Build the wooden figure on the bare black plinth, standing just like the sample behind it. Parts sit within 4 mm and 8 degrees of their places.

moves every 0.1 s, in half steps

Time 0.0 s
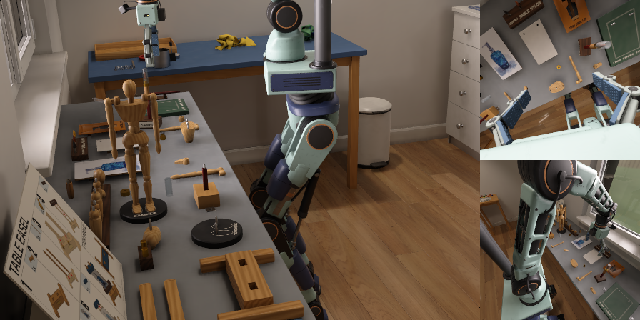C522 R424617756500600500499500600138e498505779

R500500500500500500460
R503508505500500500460
R508520516500500500460
R516540537500498500460
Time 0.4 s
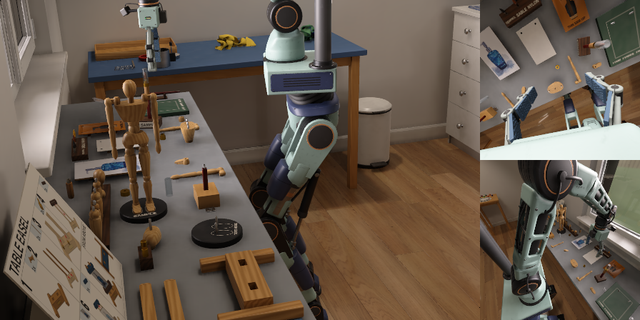C522 R425619758500600500499500600113e498505779

R526560559500496500460
R532572576500492500460
R532578588500490500470
R526582589500490500500
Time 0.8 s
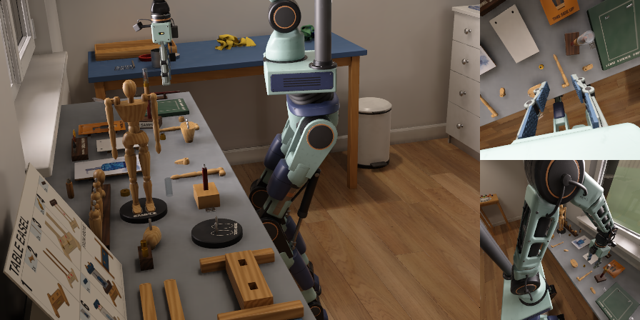C522 R432636776501600500493500600055e496506783

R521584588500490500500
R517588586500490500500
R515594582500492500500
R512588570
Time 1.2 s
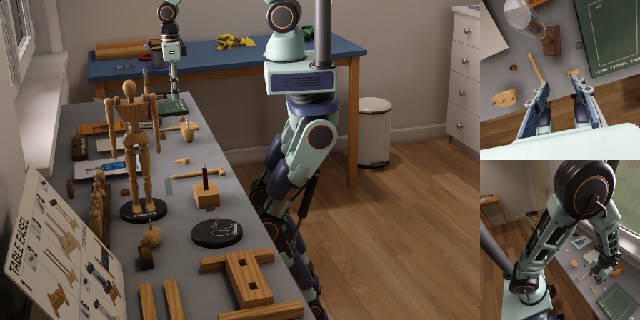C522 R436654792501600499487501599055e485512792

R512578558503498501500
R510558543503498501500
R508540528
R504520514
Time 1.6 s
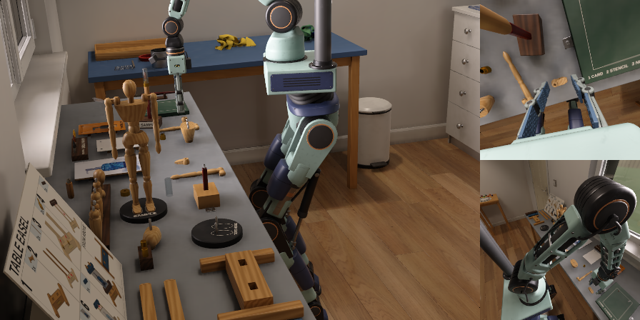C522 R438668802501600500485500599055e476519798

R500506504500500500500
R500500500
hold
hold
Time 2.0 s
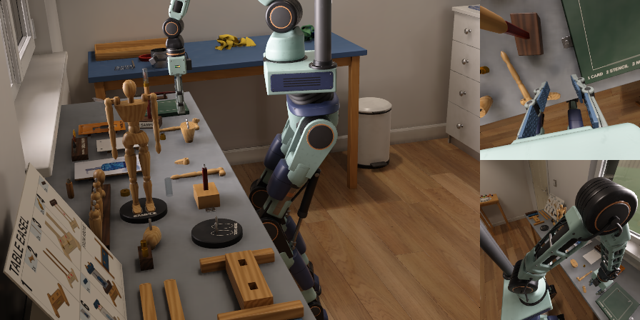C522 R438668802501600500485500599055e476519798

hold
R502498499
R509492495500506500500
R522486489500514500500
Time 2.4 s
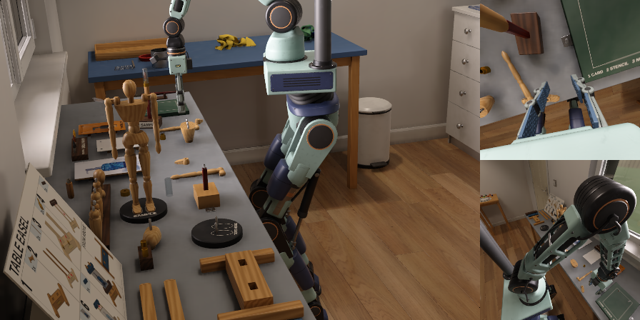C522 R439667802501600500488500599055e476518798

R540486481500528500500
R549488473500542500500
R552500471500546500500
R548512475500542500500
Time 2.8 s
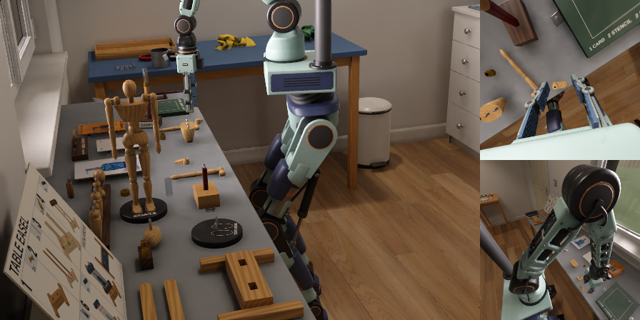C522 R450666796500600500519500598055e481514792

R536516483500528500500
R522514487500514500500
R510508494
hold
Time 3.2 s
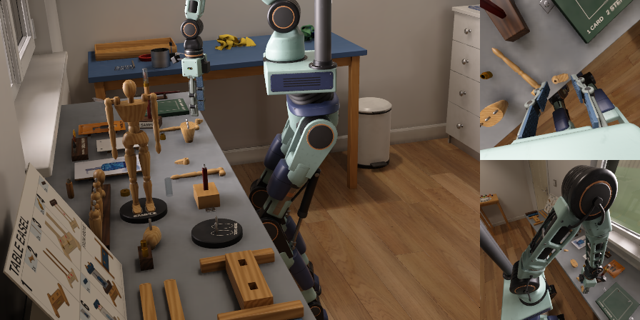C522 R454668794500600500528500596055e480514790

hold
R500526500499500498500
R500548500
R500544500
